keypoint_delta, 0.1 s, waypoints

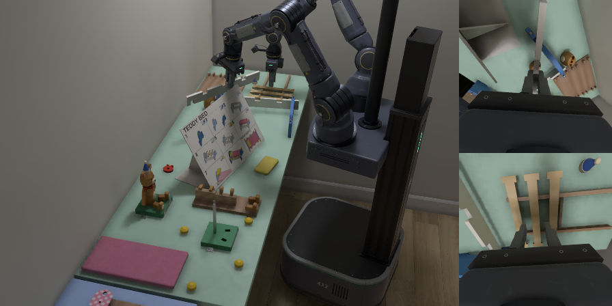R 194 1111 2180, 0 100 0, 25 0 97, 37. L 1 998 1939, -8 99 14, -58 -16 80, 9. Base. Camera 1191, 0 57 82, 100 0 0

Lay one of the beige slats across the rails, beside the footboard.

R500499500500500499499500499 L556507490525506481503500488 B500500500
